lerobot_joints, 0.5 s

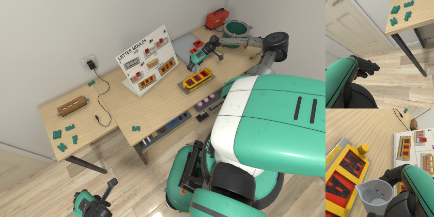R joints 70 111 -94 90 146 -50 -107, 307 -583 886, 18 -12 -98, 62 79 1, 38, tips 15 20 124, 24 73 125, 6 74 125, -10 43 56, -22 42 51. L joints 14 41 7 122 40 -91 16, 469 332 971, 0 0 -100, -100 0 0, 96, tips 15 12 123, 21 -106 124, 4 -106 125, -13 -107 122, -28 -104 102. Torso joints 275. Base. Camera 210 215 1713, 19 -44 -88, -93 -37 -1
{"right_j1.pos": 69.8, "right_j2.pos": 111.2, "right_j3.pos": -94.2, "right_j4.pos": 89.8, "right_j5.pos": 146.1, "right_j6.pos": -50.4, "right_j7.pos": -106.7, "right_grip.pos": 40, "right_thumb_x.pos": 15.4, "right_thumb_y.pos": 20.5, "right_thumb_z.pos": 123.6, "right_index_x.pos": 23.9, "right_index_y.pos": 73.2, "right_index_z.pos": 124.8, "right_middle_x.pos": 6.4, "right_middle_y.pos": 74.1, "right_middle_z.pos": 124.8, "right_ring_x.pos": -10.5, "right_ring_y.pos": 43.2, "right_ring_z.pos": 55.8, "right_little_x.pos": -22.0, "right_little_y.pos": 41.8, "right_little_z.pos": 51.1, "left_j1.pos": 14.0, "left_j2.pos": 41.4, "left_j3.pos": 7.5, "left_j4.pos": 122.4, "left_j5.pos": 39.6, "left_j6.pos": -91.1, "left_j7.pos": 15.6, "left_grip.pos": 100, "left_thumb_x.pos": 15.1, "left_thumb_y.pos": 12.0, "left_thumb_z.pos": 123.1, "left_index_x.pos": 21.1, "left_index_y.pos": -105.7, "left_index_z.pos": 124.2, "left_middle_x.pos": 4.0, "left_middle_y.pos": -106.2, "left_middle_z.pos": 125.3, "left_ring_x.pos": -12.5, "left_ring_y.pos": -106.9, "left_ring_z.pos": 121.5, "left_little_x.pos": -28.1, "left_little_y.pos": -104.4, "left_little_z.pos": 102.2, "t1.pos": 274.7, "forward.pos": 0.0, "left.pos": 0.0, "turn_left.pos": 0.0}

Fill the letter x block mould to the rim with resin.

{"right_j1.pos": 71.2, "right_j2.pos": 113.3, "right_j3.pos": -96.4, "right_j4.pos": 88.9, "right_j5.pos": 147.8, "right_j6.pos": -51.1, "right_j7.pos": -111.2, "right_grip.pos": 24, "right_thumb_x.pos": 16.0, "right_thumb_y.pos": 30.0, "right_thumb_z.pos": 121.8, "right_index_x.pos": 23.5, "right_index_y.pos": 67.8, "right_index_z.pos": 123.9, "right_middle_x.pos": 6.1, "right_middle_y.pos": 69.7, "right_middle_z.pos": 123.8, "right_ring_x.pos": -10.7, "right_ring_y.pos": 43.5, "right_ring_z.pos": 55.5, "right_little_x.pos": -21.5, "right_little_y.pos": 41.8, "right_little_z.pos": 51.1, "left_j1.pos": 13.9, "left_j2.pos": 41.4, "left_j3.pos": 7.6, "left_j4.pos": 122.5, "left_j5.pos": 39.6, "left_j6.pos": -91.2, "left_j7.pos": 15.6, "left_grip.pos": 100, "left_thumb_x.pos": 15.0, "left_thumb_y.pos": 12.0, "left_thumb_z.pos": 123.1, "left_index_x.pos": 21.1, "left_index_y.pos": -105.7, "left_index_z.pos": 124.2, "left_middle_x.pos": 4.0, "left_middle_y.pos": -106.2, "left_middle_z.pos": 125.3, "left_ring_x.pos": -12.6, "left_ring_y.pos": -106.9, "left_ring_z.pos": 121.5, "left_little_x.pos": -28.1, "left_little_y.pos": -104.4, "left_little_z.pos": 102.2, "t1.pos": 274.7, "forward.pos": 0.0, "left.pos": 0.1, "turn_left.pos": 0.0}
